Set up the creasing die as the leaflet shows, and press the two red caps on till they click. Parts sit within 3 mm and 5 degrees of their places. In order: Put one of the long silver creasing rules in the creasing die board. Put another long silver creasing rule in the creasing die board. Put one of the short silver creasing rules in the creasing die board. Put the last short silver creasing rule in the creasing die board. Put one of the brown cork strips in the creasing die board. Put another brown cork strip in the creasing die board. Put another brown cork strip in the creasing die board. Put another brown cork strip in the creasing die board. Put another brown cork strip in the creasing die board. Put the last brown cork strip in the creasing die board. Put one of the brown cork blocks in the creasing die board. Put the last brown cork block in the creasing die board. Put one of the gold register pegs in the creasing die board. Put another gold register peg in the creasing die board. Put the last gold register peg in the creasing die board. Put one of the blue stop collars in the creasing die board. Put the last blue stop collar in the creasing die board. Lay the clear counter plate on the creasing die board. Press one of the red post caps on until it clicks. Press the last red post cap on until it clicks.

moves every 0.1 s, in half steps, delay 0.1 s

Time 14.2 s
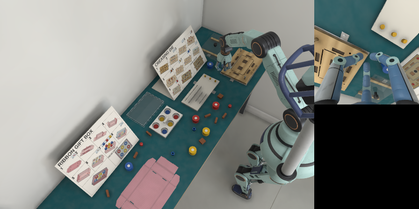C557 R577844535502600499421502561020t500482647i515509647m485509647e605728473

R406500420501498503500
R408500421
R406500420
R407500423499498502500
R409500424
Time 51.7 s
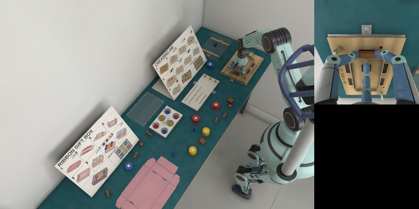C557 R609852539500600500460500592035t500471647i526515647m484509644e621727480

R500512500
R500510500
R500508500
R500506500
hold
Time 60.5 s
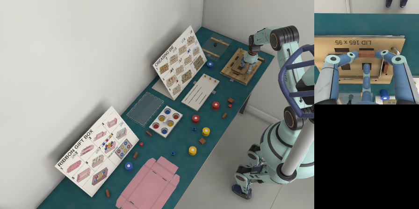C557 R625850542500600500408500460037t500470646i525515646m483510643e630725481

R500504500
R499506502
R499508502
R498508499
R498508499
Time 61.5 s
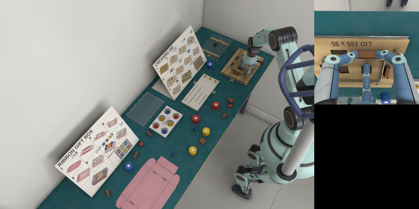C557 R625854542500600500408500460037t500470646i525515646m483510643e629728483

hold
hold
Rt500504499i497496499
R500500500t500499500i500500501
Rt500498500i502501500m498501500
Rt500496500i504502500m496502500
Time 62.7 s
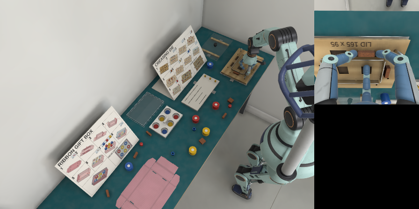C557 R625854542500600500408500460046t500466646i529517646m479512643e629728482

R500480500i500500501m495503501
R497466496t500499500i501500500m492505502
R491458482500494500500i501500500m492505502
R481460463500488500500t500499500m494504502
R466474435500478500500t500499500
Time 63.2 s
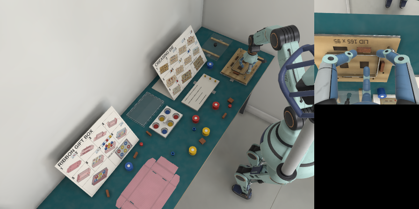C557 R623846538500600500410500456053t500465646i531518646m471517645e629720477

R452490410500470500500
R446498395500466500500
R444500390500464500500
R443500389498462499500
R443500389497462501500
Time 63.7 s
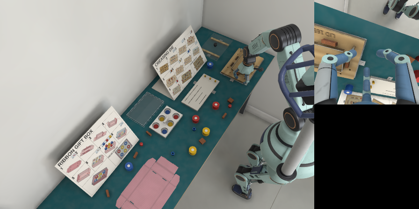C557 R609844510500600501429501430055t500464646i531518646m470518646e620709463

R441500388497462501500
R440500386497462501500
R442500386497464501500
R443500387500464500500
R443500389500464500500
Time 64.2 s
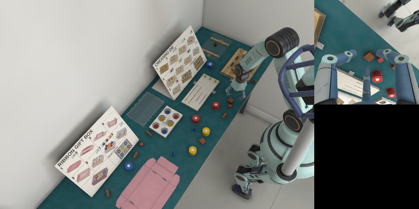C557 R593844480500600501457501410055t500464646i531518646m470518646e611702449

R441502388497464501500
R447506398497466501500
R454508411497470501500
R467512438497480501500
R481516468499490502500
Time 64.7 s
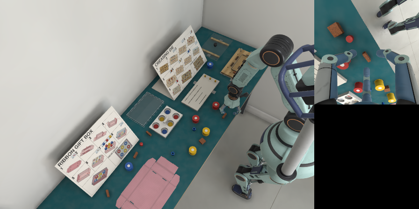C557 R580846455500600501484501401055t500464646i531518646m469518646e602701437

R491512486499496502500
hold
R500502500
hold
hold
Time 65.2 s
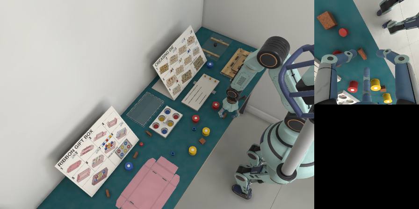C557 R579848453500600500486500401055t500464646i531518646m469518646e601702437

hold
R500502500
R500506500
R498520499
R497534501
R499540502
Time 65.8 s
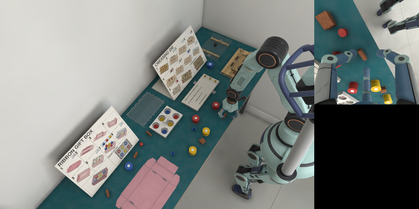C557 R579851453500600500486500401055t500464646i531518646m469518646e597705440

R500538500t500506500i495497500m504497500
R500526500500500500500t500512500i490494500m510494500
R500512500t500512500
Rt500501499i498499499m502499499
Rt500502498i498499498m505495497
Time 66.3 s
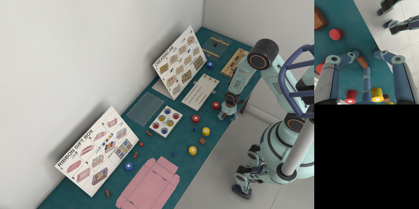C557 R579857453500600500486500401041t500472647i523513646m474517647e593709443

Rt500504497i497498497m506493496
Rt500507498i495497498m507493497
hold
Rm506493498
hold
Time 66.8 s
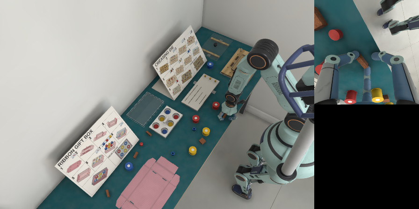C557 R579858453500600500486500401037t500471646i519511643m476516646e593709443

R500498500m506492498
R500492500
R501478503
R504462509500504500500
R513448531500512500500
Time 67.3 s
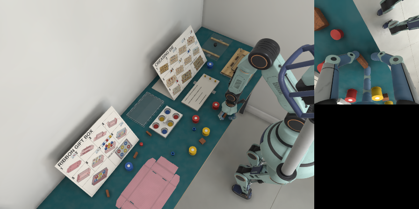C557 R579854453500600500486500401037t500471646i518510643m476516646e597706441

R525446556500520500500m505491497
R538462583500530500500
R547480601500536500500
R550494612499540497500
R553500615499542497500
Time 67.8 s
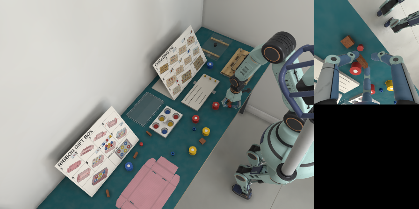C557 R588844473499600500461499408037t500471646i518510643m475516646e610702447

R554502618501544498500
R553500615503544499500
R553500615503544499500
R554502618501544498500
R554502618501544498500
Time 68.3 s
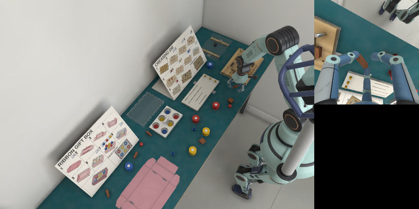C557 R603844505499600500428499431037t500471646i518510643m475516646e618709462

R553500615501542498500
R553500615503542499500m505491497
R551502614503542499500
R553500615503544499500
R553500615500544500500
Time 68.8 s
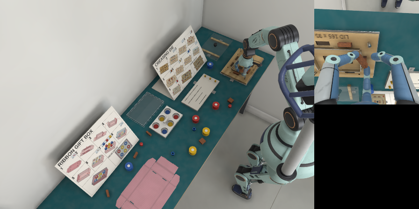C557 R617844536500600499406500465037t500471646i518510643m475515646e626721477

R553500615500542500500
R550502612503542499500
R546508603503538499500
R540516588503532499500
R527522561503522499500
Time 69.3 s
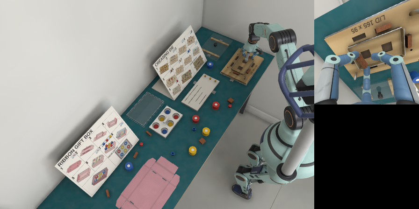C557 R630845566500600499400500503037t500471646i518510643m475515646e635743491

R516524535503514499500
R506518514
R500510504
R499502502502500501500
hold
